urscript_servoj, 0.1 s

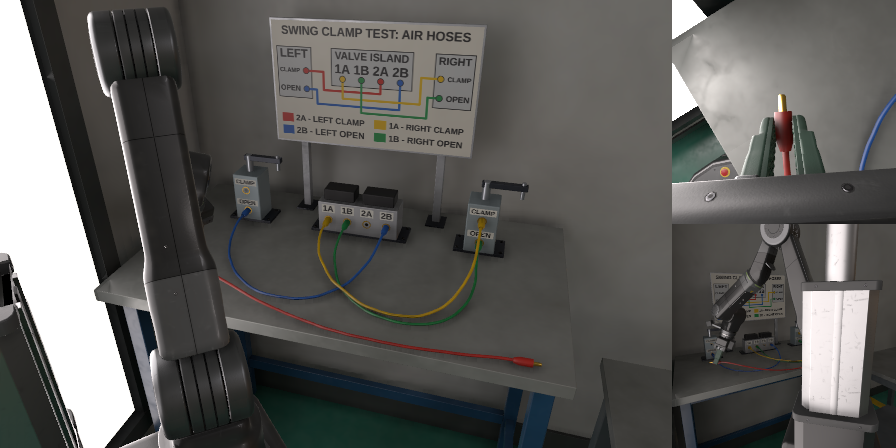R joints -81 31 96 20 32 -40, 164 499 943, -11 40 -91, 96 27 0, 14. Torso joints 445. Base. Camera -45 -547 1562, 43 76 -49, 86 -50 -2
servoj([-1.4066, 0.5402, 1.6732, 0.3445, 0.5571, -0.6913])
rq_move(221)
set_torso([0.445])
set_base([0.000, 0.000, 0.0000])

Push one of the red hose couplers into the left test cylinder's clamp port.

servoj([-1.3934, 0.5476, 1.6329, 0.2336, 0.5563, -0.4616])
rq_move(254)
